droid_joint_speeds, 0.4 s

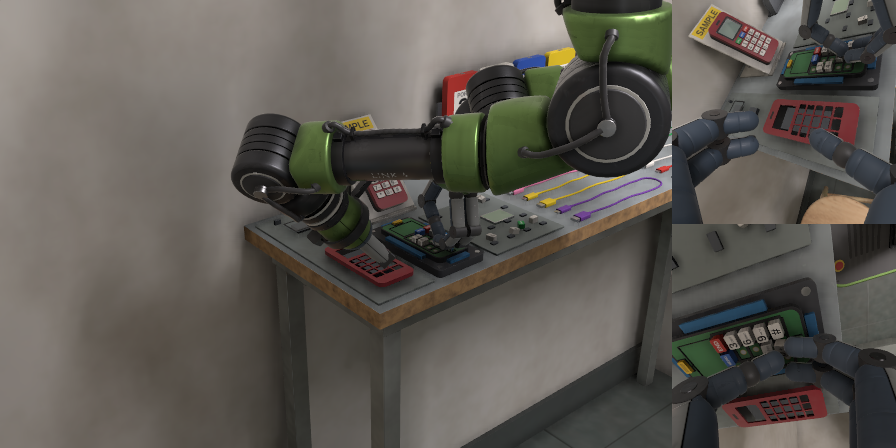R joints -55 -2 86 -40 -66 -98, 371 86 26, 7 11 -99, -97 22 -4, 0, tips 0 -9 130, 12 9 131, -12 8 130. L joints 33 -11 94 32 -110 -45, 396 221 84, 55 -66 -52, -80 -24 -54, 40, tips 0 29 130, 12 -28 131, -12 -28 131. Torso joints 775. Base. Camera -349 811 534, 72 -54 -42, -61 -79 -3

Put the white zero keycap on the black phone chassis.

[0.00, 0.00, 0.00, 0.00, 0.01, 0.00, 0.94, 0.000, -0.012, 0.002, 0.000, 0.013, 0.001, 0.000, 0.010, 0.000, 0.00, 0.00, 0.00, 0.00, 0.00, 0.00, 0.68, 0.000, 0.000, 0.000, 0.000, 0.000, 0.000, 0.000, 0.000, 0.000, 0.000, 0.000, 0.000, 0.000]
